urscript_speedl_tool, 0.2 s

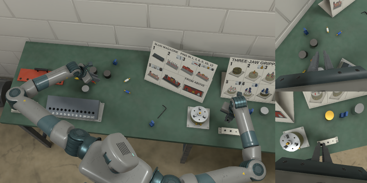R 446 1720 590, 1 100 0, 87 -1 -50, 9. L -354 1725 890, 36 91 22, 53 0 -85, 19. Base. Camera 1846, -5 91 42, 100 5 0

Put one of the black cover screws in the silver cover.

speedl(in_tool([0.006, -0.240, -0.049, 0.02, -0.02, -0.16]), a=5) # right
rq_move(255) # right
speedl(in_tool([0.000, 0.000, 0.000, 0.00, 0.00, 0.00]), a=5) # left
rq_move(217) # left
set_base([0.000, 0.000, 0.00])
